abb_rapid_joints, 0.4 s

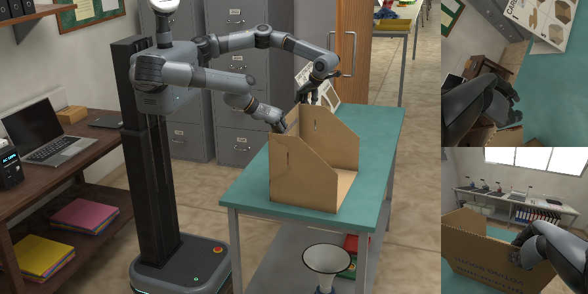R joints 100 76 -102 117 -123 33 -80, 548 -69 260, 12 47 -87, 99 -8 9, 0, tips 17 39 123, 24 52 125, 6 52 124, -13 53 121. L joints 84 61 -95 63 -72 104 -19, 557 294 206, 5 -24 -97, 85 -50 17, 17, tips 16 -29 124, 25 -63 125, 6 -63 125, -14 -63 121. Torso joints 687. Base. Camera 1086 -1608 937, -41 81 -41, 90 43 -7
T_ROB_R: MoveAbsJ [99.7,75.6,-102.0,117.5,-123.4,33.0,-79.7], vmax, fine, tool0;
T_ROB_R: g_MoveTo 0.0;
T_ROB_R: Set_thumb [16.7,39.4,122.7];
T_ROB_R: Set_index [23.9,52.0,124.6];
T_ROB_R: Set_middle [5.6,52.4,124.4];
T_ROB_R: Set_ring [-13.1,52.8,121.0];
T_ROB_L: MoveAbsJ [83.8,60.6,-94.8,62.6,-72.0,103.5,-19.2], vmax, fine, tool0;
T_ROB_L: g_MoveTo 17.5;
T_ROB_L: Set_thumb [15.8,-29.0,123.5];
T_ROB_L: Set_index [25.0,-63.2,124.6];
T_ROB_L: Set_middle [5.6,-62.8,124.6];
T_ROB_L: Set_ring [-14.0,-63.2,121.3];
Set_torso [686.9];
Set_base [0.0,0.0,0.0];

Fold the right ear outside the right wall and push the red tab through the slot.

T_ROB_R: MoveAbsJ [98.7,74.3,-102.2,116.6,-124.2,33.0,-78.9], vmax, fine, tool0;
T_ROB_R: Set_thumb [22.0,72.5,104.5];
T_ROB_R: Set_index [22.0,30.9,113.3];
T_ROB_R: Set_middle [5.6,40.7,117.9];
T_ROB_R: Set_ring [-13.2,47.8,119.0];
T_ROB_L: MoveAbsJ [84.1,59.1,-94.9,61.8,-72.2,104.1,-19.5], vmax, fine, tool0;
T_ROB_L: g_MoveTo 12.5;
T_ROB_L: Set_thumb [17.4,-33.2,122.5];
T_ROB_L: Set_index [25.0,-61.2,124.6];
T_ROB_L: Set_middle [5.6,-62.0,124.3];
T_ROB_L: Set_ring [-14.0,-61.2,121.3];
